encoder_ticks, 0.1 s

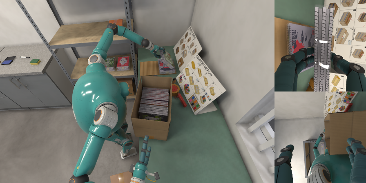R joints -44 43 71 114 -17 85 -70, 153 -440 341, 59 81 0, 0 0 -100, 126, tips 0 -75 146, 12 74 146, -12 74 147. L joints 112 77 -123 95 -114 22 50, 641 358 165, 71 -7 -70, 67 -24 70, 32, tips 0 29 145, 12 -20 146, -12 -20 146. Torso joints 476. Base. Camera 89 -650 1015, 15 61 -78, 94 -34 -9
1546,2534,2851,3342,1850,3018,1256,126,0,-75,146,12,74,146,-12,74,147,3328,2921,649,3125,747,2298,2611,32,0,29,145,12,-20,146,-12,-20,146,476,0,0,2048

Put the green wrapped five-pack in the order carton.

1545,2534,2849,3341,1848,3019,1256,126,0,-75,146,12,74,147,-12,74,147,3321,2915,671,3109,789,2310,2569,17,0,11,139,12,-7,142,-12,-2,140,477,0,0,2048
